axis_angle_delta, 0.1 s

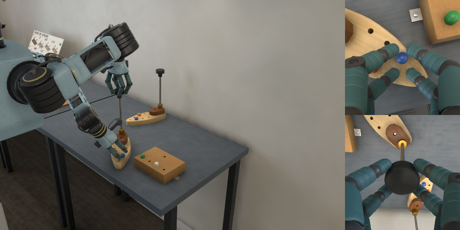R 507 24 259, 0 0 -100, -6 100 0, 25, tips 19 -21 130, 19 21 130, -19 20 131, -19 -20 130. L 408 -90 53, 53 -13 -84, -23 -97 1, 8, tips 19 12 131, 19 -12 131, -19 -12 131, -19 13 131. Base. Camera -271 -1000 764, 66 61 -44, 68 -73 1

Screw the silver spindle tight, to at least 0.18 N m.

right position: 0.0 0.0 -0.2; rotation: 0.00 0.00 -1.00 16.6; gripper: 2.3; thumb: 0.0 0.0 0.0; index: 0.0 -0.1 0.0; ring: 0.0 0.0 0.0
left position: 0.0 0.1 -0.7; rotation: 0.99 -0.14 0.05 0.5; gripper: 0.9; thumb: 0.0 0.0 0.0; index: 0.0 0.0 0.0; middle: 0.0 0.0 0.0; ring: 0.0 1.4 0.4
base: 0.0 0.0 0.0
